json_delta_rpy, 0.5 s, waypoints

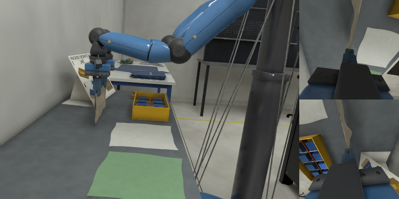R 634 -87 953, -1 1 -100, 100 4 -1, 2. L 627 103 954, 0 0 -100, -100 -3 0, 2. Base. Camera 431 1090 1193, -2 -97 -25, -100 0 7

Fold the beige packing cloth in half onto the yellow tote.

{"right": {"position": {"x": 1.2, "y": 1.9, "z": -0.6}, "rotation": {"roll": -0.2, "pitch": 0.1, "yaw": 0.0}, "grip": 0.00}, "left": {"position": {"x": 1.2, "y": 2.4, "z": -1.0}, "rotation": {"roll": -0.1, "pitch": 0.1, "yaw": 0.0}, "grip": 0.00}, "base": {"forward": -17.4, "left": -30.8, "turn_left": 0.0}}
